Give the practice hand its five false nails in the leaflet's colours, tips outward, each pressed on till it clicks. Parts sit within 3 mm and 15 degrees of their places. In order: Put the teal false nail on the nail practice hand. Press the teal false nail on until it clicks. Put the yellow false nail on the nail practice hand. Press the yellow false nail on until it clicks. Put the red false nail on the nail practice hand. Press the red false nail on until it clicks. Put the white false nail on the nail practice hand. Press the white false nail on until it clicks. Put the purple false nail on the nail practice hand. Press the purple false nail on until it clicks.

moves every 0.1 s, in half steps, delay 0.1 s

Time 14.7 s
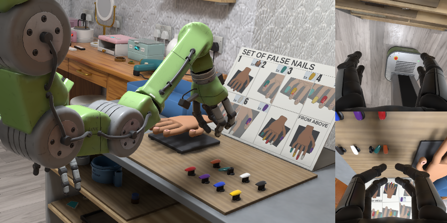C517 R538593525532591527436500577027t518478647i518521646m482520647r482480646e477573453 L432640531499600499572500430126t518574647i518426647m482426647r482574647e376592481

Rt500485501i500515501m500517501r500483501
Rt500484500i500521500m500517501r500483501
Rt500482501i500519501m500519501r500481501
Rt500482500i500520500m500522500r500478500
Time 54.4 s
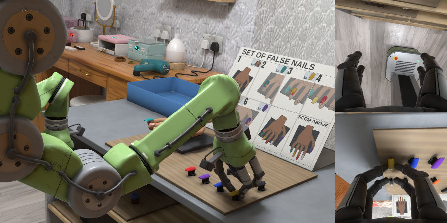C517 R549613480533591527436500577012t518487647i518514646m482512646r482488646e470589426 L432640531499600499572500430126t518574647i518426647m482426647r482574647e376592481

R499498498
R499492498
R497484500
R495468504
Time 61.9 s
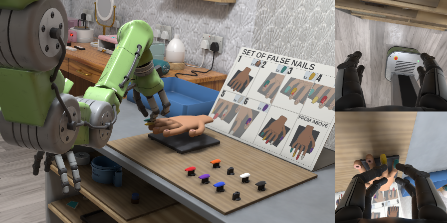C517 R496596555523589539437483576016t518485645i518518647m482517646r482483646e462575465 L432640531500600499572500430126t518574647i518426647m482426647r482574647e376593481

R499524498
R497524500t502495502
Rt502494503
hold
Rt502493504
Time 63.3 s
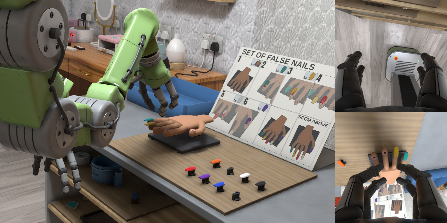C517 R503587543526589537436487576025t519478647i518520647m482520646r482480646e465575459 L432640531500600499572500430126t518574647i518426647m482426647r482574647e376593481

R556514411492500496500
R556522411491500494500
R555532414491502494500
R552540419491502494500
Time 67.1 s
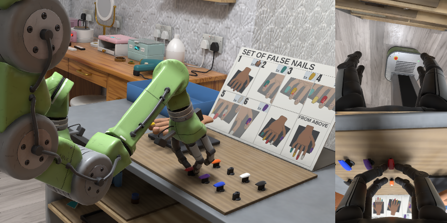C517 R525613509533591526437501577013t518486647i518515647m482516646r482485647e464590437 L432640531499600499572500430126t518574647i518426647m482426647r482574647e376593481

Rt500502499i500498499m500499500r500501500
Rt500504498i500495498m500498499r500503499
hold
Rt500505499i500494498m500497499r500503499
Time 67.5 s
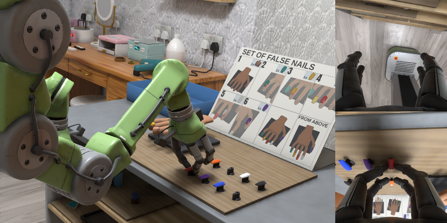C517 R525613509533591526437501577012t518487647i518515647m482513646r482488646e464590437 L432640531499600499572500430126t518574647i518426647m482426647r482574647e376593481

hold
R499498498
R499492498
R499484498
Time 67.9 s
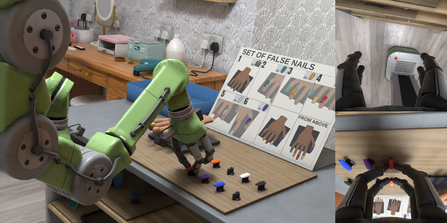C517 R525612509533591526436501577011t518488647i518515647m482511645r482490646e465590437 L432640531499600499572500430126t518574647i518426647m482426647r482574647e376593481

R497470500
R495458504503498500500
R490444513
R482434523500500500500
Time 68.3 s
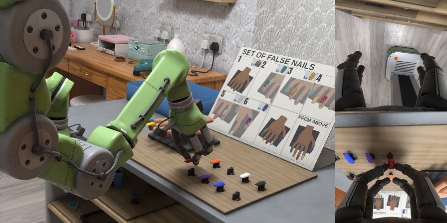C517 R524604510532590528436500577011t518488647i518515647m482510645r482490646e466587439 L432640531499600499572500430126t518574647i518426647m482426647r482574647e376593481

R470432540
R459438556
R453448568
R448462574
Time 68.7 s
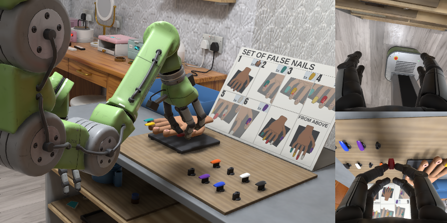C517 R517591521533591527436500577011t518488647i518515647m482510645r482490646e466578449 L432640531499600499572500430126t518574647i518426647m482426647r482574647e376593481

R445476576
R445486576
R450496567
R459502556
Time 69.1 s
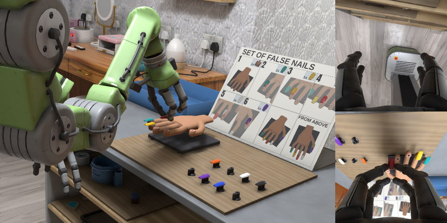C517 R507588536533591526436501577011t518488647i518515647m482510645r482490646e464574458 L432640531499600499572500430126t518574647i518426647m482426647r482574647e376593481

R472506539
R481506524
R491504512503500500500
R495500504
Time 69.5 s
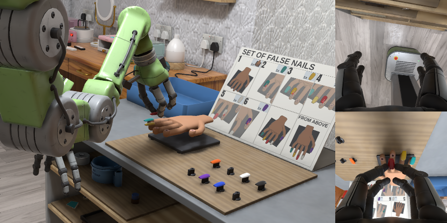C517 R501589544533591527436500577011t518488647i518515647m482510645r482490646e462572464 L432640531499600499572500430126t518574647i518426647m482426647r482574647e376593481

hold
R499498498
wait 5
R499500496
hold
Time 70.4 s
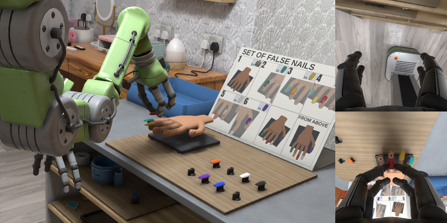C517 R501589545533591527436500577011t518488647i518515647m482510645r482490646e462572464 L432640531499600499572500430126t518574647i518426647m482426647r482574647e376593481

R500498497
hold
hold
R502516499500502500500
R502534499
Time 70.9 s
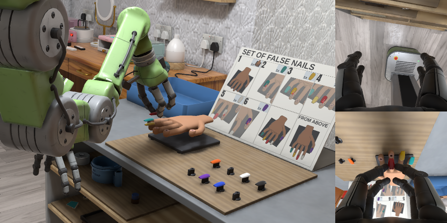C517 R501589545533590527436500577011t518488647i518515647m482510645r482490646e462573464 L432640531499600499572500430126t518574647i518426647m482426647r482574647e376593481

R502536499500502500500
R502530499500502500500
R502520499
R499512498
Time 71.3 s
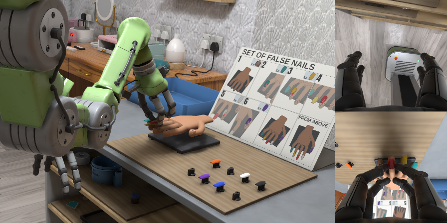C517 R502597545533591526438500578011t518488647i518515647m482510645r482490646e462576463 L432640531499600499572500430126t518574647i518426647m482426647r482574647e376593481

R499508498
R498506497
R500506497
R500504497
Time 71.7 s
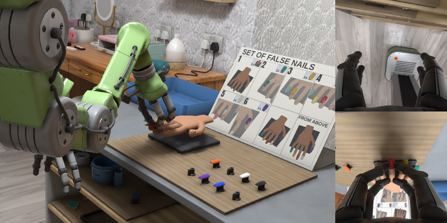C517 R501599545533591526438500578011t518488647i518515647m482510645r482490646e461577463 L432640531499600499572500430126t518574647i518426647m482426647r482574647e376593481

R500502497
hold
hold
R500498497505500504500t500502499i500497499
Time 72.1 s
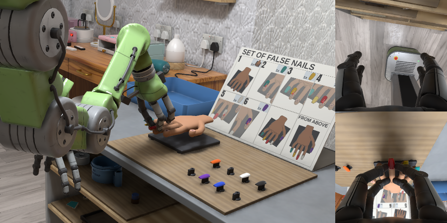C517 R501599545533591526438500578011t518488647i518515647m482510645r482490646e461577462 L432640531499600499572500430126t518574647i518426647m482426647r482574647e376593481

R502498496509500508500t500499500i500500501
R502498496509500508500i500501500m500501500r500499500
R502496496509500506500t500498500i500502500m500502500r500498500
R502496496506500505500t500498500i500502499m500503500r500497500
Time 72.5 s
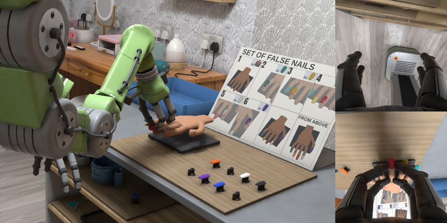C517 R502599545528590532438492578014t518486647i518516647m482511645r482490646e463579460 L432640531499600499572500430126t518574647i518426647m482426647r482574647e376593481

R500496497505500504500t500497500i500503500m500504500r500496500
R499494498504500502500t500496500i500502500m500504501r500495501
R500490497504500502500t500498499i500500499
R500482497505500504500i500499500m500502501r500497501
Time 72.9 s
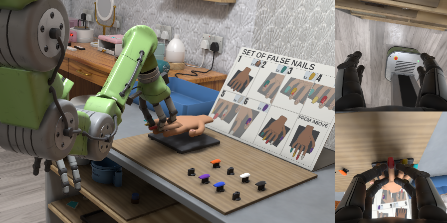C517 R502598545526590534438488578020t518483647i518518647m482515646r482486646e463580460 L432640531499600499572500430126t518574647i518426647m482426647r482574647e376593481

R500480497504500505500i500499500m500502501
R495482506504498505500
R488486514504498502500r500499500
R486494515504498502500
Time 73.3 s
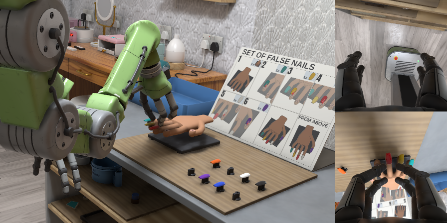C517 R501594546523590538438484577019t518483646i518517647m482517647r482484647e464578461 L432640531499600499572500430126t518574647i518426647m482426647r482574647e376593481

R488498511
hold
R498498501
hold
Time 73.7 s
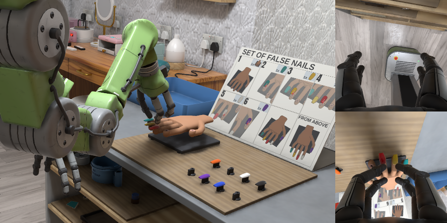C517 R499594548523589539438483576019t518483646i518517647m482517647r482483647e464578461 L432640531499600499572500430126t518574647i518426647m482426647r482574647e376593481

hold
R499504496
R499508496
R499510496
R499512496
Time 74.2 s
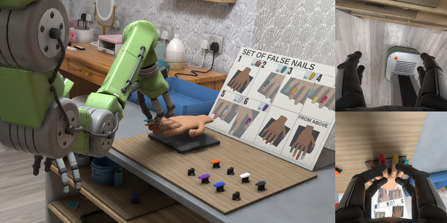C517 R499595548523589539438483576018t518483646i518517647m482517647r482483647e463579461 L432640531499600499572500430126t518574647i518426647m482426647r482574647e376593481

R499516496500498500500
R498520497
R498522497t501497502
R497524500
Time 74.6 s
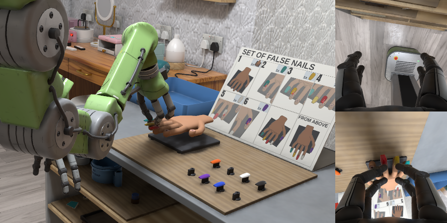C517 R499596547523589539437483576016t518486645i518517647m482517647r482483647e463579460 L432640531499600499572500430126t518574647i518426647m482426647r482574647e376593481

R497522500t502495503
Rt502494504
Rt502493504
Rt502492504
R497520500t502489504i500502500m500503500r500497500
R499504498t502488504i500503500
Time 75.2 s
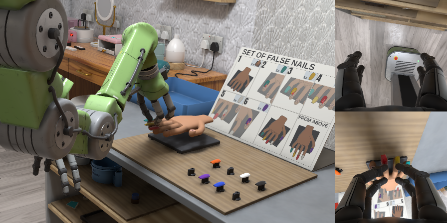C517 R499596547523589539437483575016t518486646i518518647m482517647r482483647e463579460 L432640531500600499572500430126t518574647i518426647m482426647r482574647e376593481

R502486496500500500500t502487503
R513472488500500497500t502487503
R524460479500500497500t500497500
R539462466499500498500t499505498
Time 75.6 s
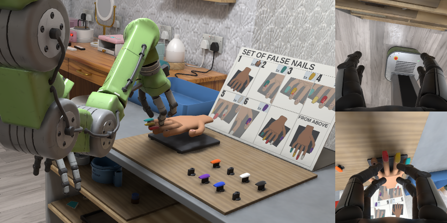C517 R502591546524589539436484576031t520473649i518520647m482520647r482480647e465577461 L432640531499600499572500430126t518574647i518426647m482426647r482574647e376593481

R556470455496500498500t499507498
R570482447495500496500
R577490442495500496500
R578496441495500496500
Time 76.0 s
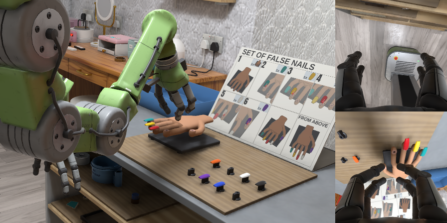C517 R516587535525590536436487576025t519480647i518520647m482520647r482480647e471575457 L432640531499600499572500430126t518574647i518426647m482426647r482574647e376593481

R578504441494502495500
R580510440494502495500
R578514441495500496500
R577520442496500495500
